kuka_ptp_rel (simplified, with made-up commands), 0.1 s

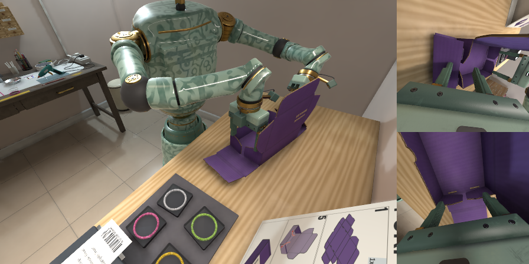R joints 95 23 -83 86 120 -114 11, 556 -93 73, 0 0 -100, 100 -2 0, 89. L joints 71 46 -57 94 120 -79 57, 565 149 78, 11 -67 -73, -7 -74 67, 47. Torso joints 227. Base. Camera 830 -464 475, -64 44 -63, 61 79 -7

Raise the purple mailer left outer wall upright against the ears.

R: GRIP(88.9)
L: PTP_REL {A1 3.27, A2 -2.00, A3 -3.32, A4 0.75, A5 -3.19, A6 -2.75, A7 6.30}
L: GRIP(47.1)
